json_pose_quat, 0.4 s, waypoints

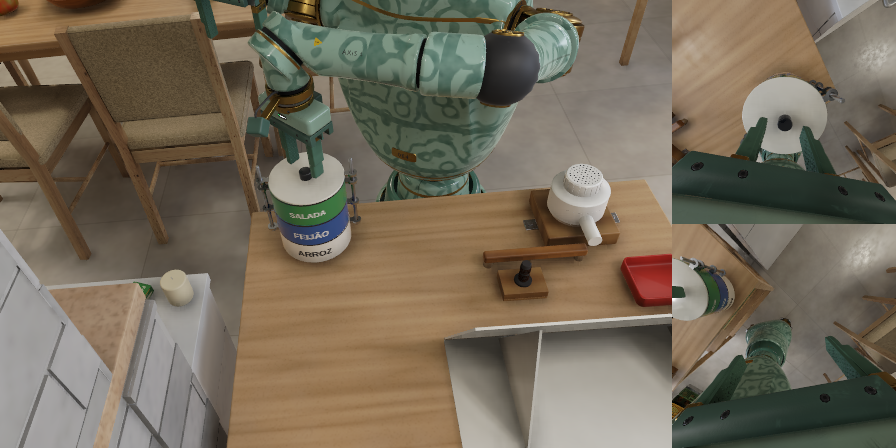R 345 -226 296, 0 0 -100, 0 -100 0, 110. L 472 -14 185, -2 0 -100, -20 -98 1, 46. Base. Camera 1017 457 788, -54 -42 -73, -53 84 -10
{"right": {"position": [0.345, -0.226, 0.296], "rotation": [0.000, -1.000, 0.000, 0.001], "gripper": 0.110}, "left": {"position": [0.472, -0.014, 0.185], "rotation": [0.002, 0.995, -0.102, -0.009], "gripper": 0.046}, "base": [0.000, 0.000, 0.000]}

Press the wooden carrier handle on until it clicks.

{"right": {"position": [0.345, -0.225, 0.296], "rotation": [0.000, -1.000, 0.000, 0.000]}, "left": {"position": [0.449, 0.057, 0.212], "rotation": [0.002, 0.994, -0.107, -0.008], "gripper": 0.033}}
